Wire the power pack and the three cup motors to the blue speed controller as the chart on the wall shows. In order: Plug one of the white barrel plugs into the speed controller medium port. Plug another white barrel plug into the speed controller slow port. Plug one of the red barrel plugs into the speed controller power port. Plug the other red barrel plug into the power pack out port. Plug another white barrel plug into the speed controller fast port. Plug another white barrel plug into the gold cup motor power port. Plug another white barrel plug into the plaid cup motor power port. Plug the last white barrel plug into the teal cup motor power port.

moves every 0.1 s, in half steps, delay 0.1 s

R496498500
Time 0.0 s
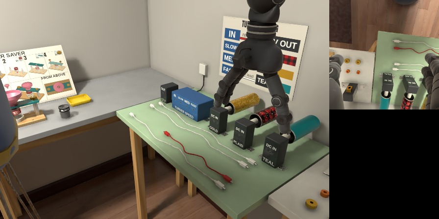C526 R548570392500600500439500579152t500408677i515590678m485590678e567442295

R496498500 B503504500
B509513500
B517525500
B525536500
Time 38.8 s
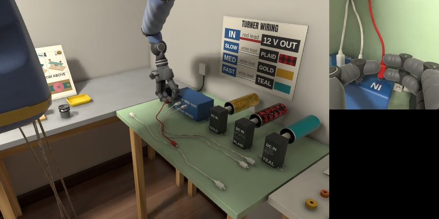C526 R503631541518595475439531573004t500482659i515507659m485510661e499496469

R514496508
hold
hold
R502496500
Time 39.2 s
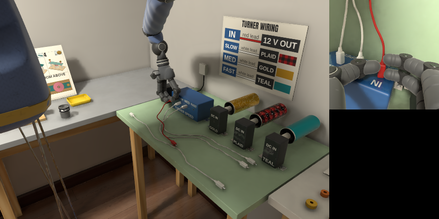C526 R504631542518595475440531573004t500482659i515507659m485510661e498497469

R496496496
hold
R496496496
hold
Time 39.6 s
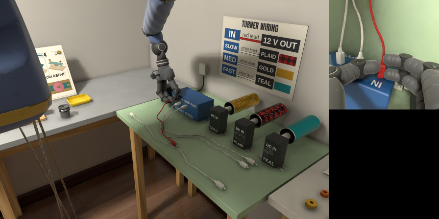C526 R504631542518595475440531573004t500482659i515507659m485510661e499496469

hold
Rt500517490i500489493m500486491
R498496498t500508495i500499497m500496495
Rt500498500i500510500m500508498
Rt500494501i500514501m500512499
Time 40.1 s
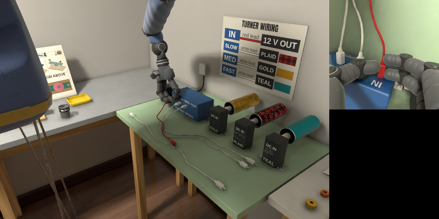C526 R504631542518595475439531573005t500482658i515509659m485511661e499496469

Rt500493502i500515502m500512500
Rt500495500i500509501m500508500
Rt500499499i500503500m500502500
hold
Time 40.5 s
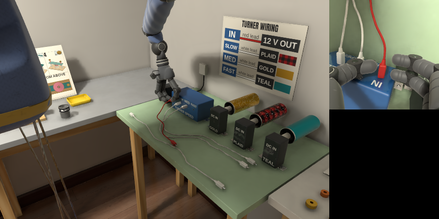C526 R504630542518595475439531573025t500476659i515523660m485523660e499496469

Ri500499500
hold
R494484498504498502500
R484462496510494508500
R482454488512478510500
R487464472510452510500
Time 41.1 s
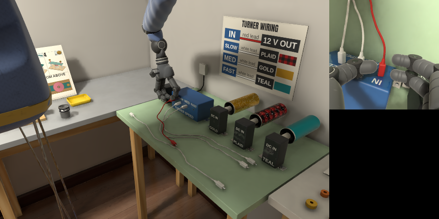C526 R503628542517596477438529573023t500476658i515522660m485522660e504492466

R493478460506432508500e561446463
R499492456504424506500e551444465
R499500456502420506500
R501502454500420504500
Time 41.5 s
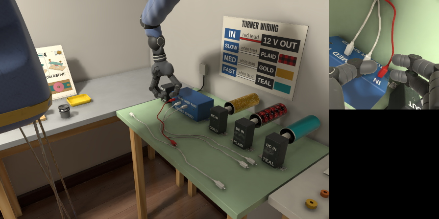C526 R501622535518598491410520538023t500476658i515522660m485522660e517479457

R501500454500420504500e557490449
R501500454500420506500
R503504454500422506500e557500443
R503500456500420504500e555500441
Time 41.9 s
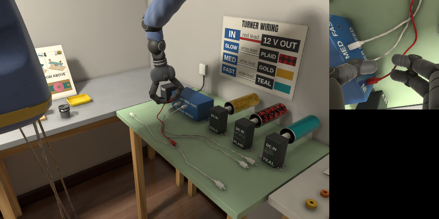C526 R501623526518598501403517485023t500476658i515522660m485522660e528473447

R501502456498420504500e545488449
R501500456498420504500e531474463
R503498458498420502500e525462466
R501500458498420502500e521468470
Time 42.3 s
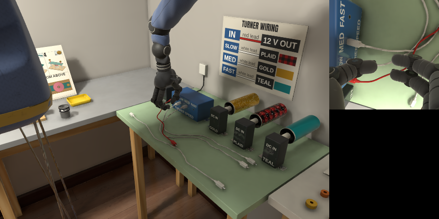C526 R502624516511599509428514432023t500476658i515522660m485522660e538469437

R503498458496420502500e516466474
R503500458496420502500e508468484
R501502458496422502500
R501500458496422502500e523496468
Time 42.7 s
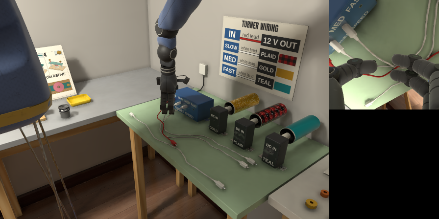C526 R502624506503599511489511401023t500476658i515522660m485522660e540461432

R503498458496422500500e541534449
R503500458496422500500e551560435
R503502458496420498500e549570433
R501504458496420498500e543574435
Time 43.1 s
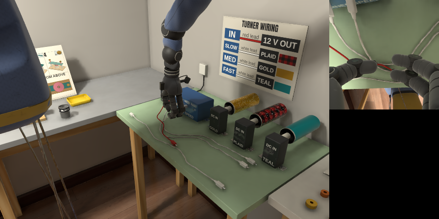C526 R503625496497600508546508412023t500476658i515522660m485522660e548465422

R499504458496420496500e525540460
R499502458498420496500
R499502460498420496500e510510480
R497506460498420496500
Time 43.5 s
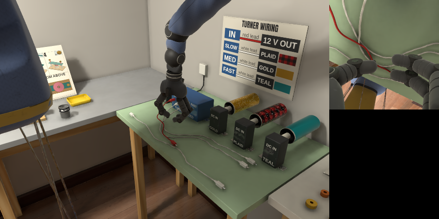C526 R504626487495600503589506455023t500476658i515522660m485522660e553472413

R501504456498420496500
R503502458500420494500
R499506458500422494500
R499508462500428496500
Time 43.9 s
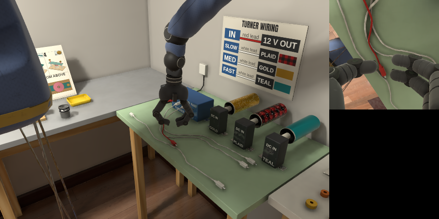C526 R504627477498600500599502515023t500476658i515522660m485522660e554470411

R497514470500442498500e482464528
R496524482500462498500e451432573
R496522492500480498500e441434583
R498508498e465466545
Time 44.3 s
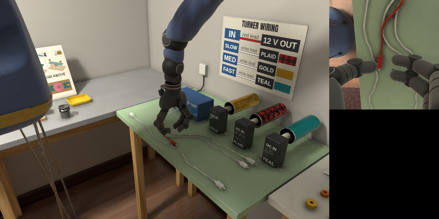C526 R504631470500600500583500556023t500476658i515522660m485522660e548460420

hold
hold
hold
R498502502500514500500e520528476
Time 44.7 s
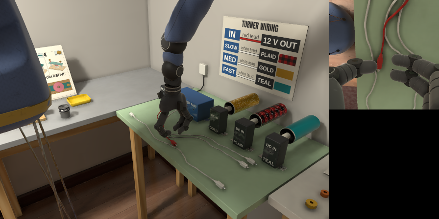C526 R504633470500600500581500558023t500476658i515522660m485522660e544455426

R496508504500528500500e533554463
R496512500500534502500e535564457
R496510500500534500500e535568453
R496510500500536500500e531570455
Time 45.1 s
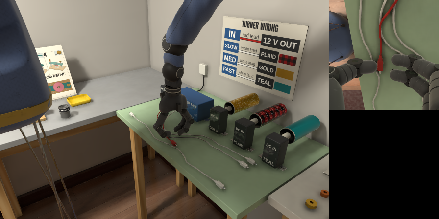C526 R504634470500600500590500543023t500476658i515522660m485522660e549463419

R498510500500536500500e527568456
R496514500500534500500e525570454
R496516500500532500500e519574458
R498522502500524500500e508558476
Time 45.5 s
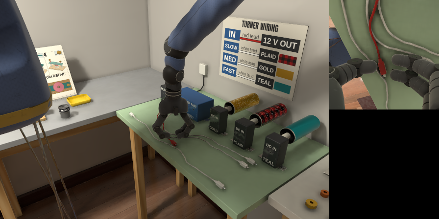C526 R504637470499600500598501521023t500476658i515522660m485522660e556478409

R498528502500512500500
R496518500500496498500
R494506496500484498500
R496498496500478500500
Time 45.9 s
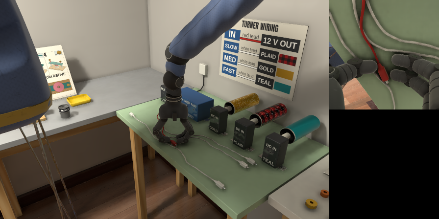C526 R504643470499600500600501509023t500477658i515522660m485522660e556486407

R498498496500478500500
R498498496500478500500
R498498496500476500500
R496498498500476500500
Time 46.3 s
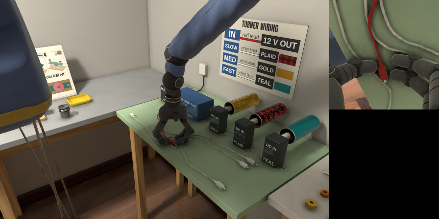C526 R503643469499600500597501523023t500477658i515522660m485522660e556484408

R496498498500476500500
R496498496500476498500
R496498496500478498500t500500501e492472522
R492502498502480500500e471444557
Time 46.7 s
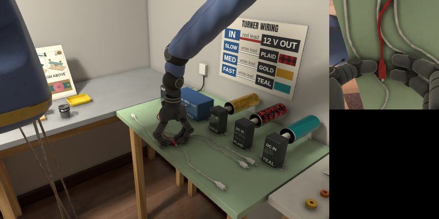C526 R503643468500600500591501542023t500477658i515522660m485522660e555482409

R496504498500482500500e459426573
R500504498t500499501m500500501e467452553
hold
Rt500498501
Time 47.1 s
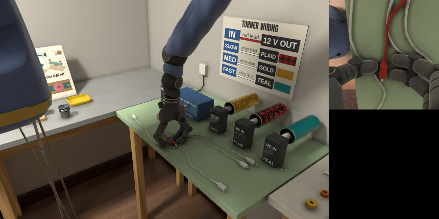C526 R503643468500600500585500553022t500477658i515522660m485522659e548469422

Rt500504501i500496501m500496501
R500504498500500500500
Ri500496501m500496501
Rt500504500i500495500m500496500
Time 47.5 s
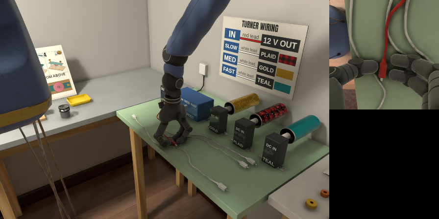C526 R503643468499600500585501553019t500478658i515520660m485520659e548469422

Ri500495500m500495500
Rt500503500i500495500
Rt500503500i500496500m500496500
Rt500499501i500496501m500501501
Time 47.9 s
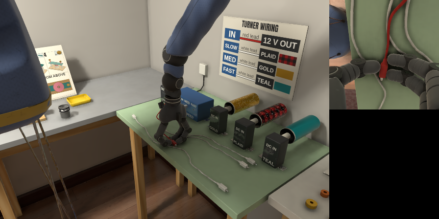C526 R503643468499600500585501553010t500482658i515514659m485515659e548469422

Rt500502499i500498500m500499500
Rt500509495i500493497m500493497
Rt500516491i500489493m500488494
Rt500517490i500487493m500486493
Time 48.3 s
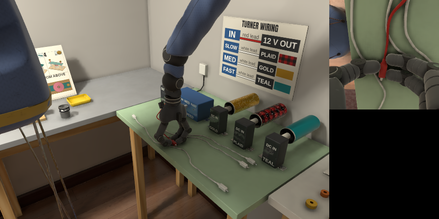C526 R503643468499600500585501553007t500483658i515512659m485514659e548469422

hold
hold
R494478502500506500500t500515492e516504474
R492454508500514500500e523502462
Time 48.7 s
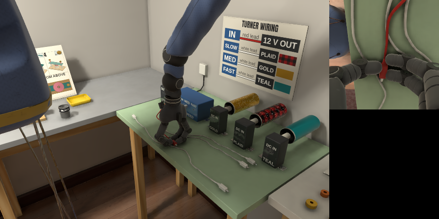C526 R503643468500600500585501553005t500485657i515511659m485513659e548469422

R486440524500534500500e525510458
R475440544500554500500e516526472
R467456559500570498500t500515491i500486493m500485493e500532502
R459476567498580498500e483536530
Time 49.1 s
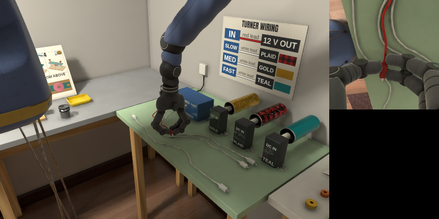C526 R501632473499600500595501531004t500485657i515511659m485513659e553471414

R457484571498582500500e479536540
R455484569500580500500e479534536
R457484565500580500500e477536536
R459486563500582500500e477538534
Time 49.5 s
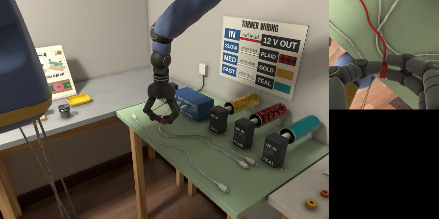C526 R492628488500600500596500471004t500485657i515511660m485513660e549478422

R465488563500582498500e477536532
R467490559500580498500e475540532
R471492557500580500500e475540530
R473496556500582500500e478538526
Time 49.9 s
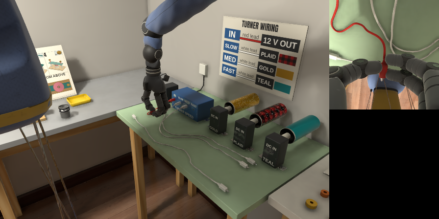C526 R485625502500600500560500420004t500485657i515511660m485513660e543486429

R475496554500582498500e473536530
R475496554500580498500e467522537
R475496554500580500500e469522533
R475496554500580500500e469532529
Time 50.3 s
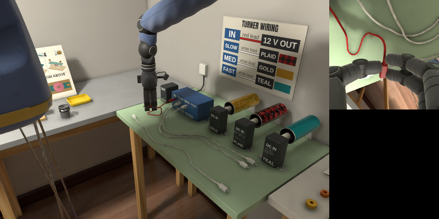C526 R480625514500600499502499400004t500485657i515511660m485513660e537492437

R479496552500580498500
R483498554500580498500
R489502552500580498500
R493502550502582498500e469508529
